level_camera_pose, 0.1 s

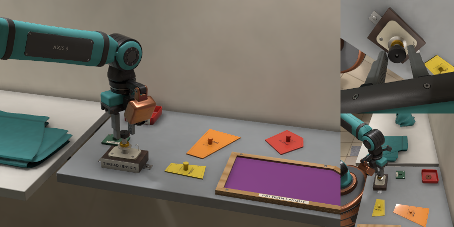R -121 660 1378, 0 100 0, 79 0 61, 36. Camera 758, 0 40 92, 100 0 0
R470665594500600500579500561036

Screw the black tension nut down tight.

R470665594500600500537500593036
